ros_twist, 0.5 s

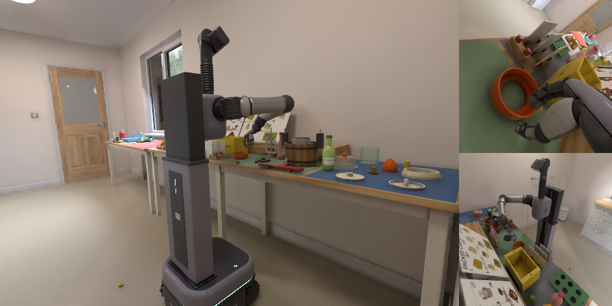R 428 75 830, 1 0 -100, -19 98 0, 32, tips 13 17 105, 20 61 105, 6 62 106, -9 34 56. Base. Camera -633 -916 998, 66 74 -15, 74 -67 -3

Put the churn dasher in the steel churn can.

twist: {linear: {x: 0.152, y: -0.101, z: 0.180}, angular: {x: 0.00, y: 0.00, z: -1.04}}
gripper: {position: 0.032}
thumb: {thumb_x: 0.000, thumb_y: 0.000, thumb_z: 0.000}
index: {index_x: 0.000, index_y: 0.000, index_z: 0.000}
middle: {middle_x: 0.000, middle_y: 0.000, middle_z: 0.000}
ring: {ring_x: 0.000, ring_y: 0.000, ring_z: 0.000}
cmd_vel: {linear: {x: 0.000, y: 0.000}, angular: {z: 0.000}}
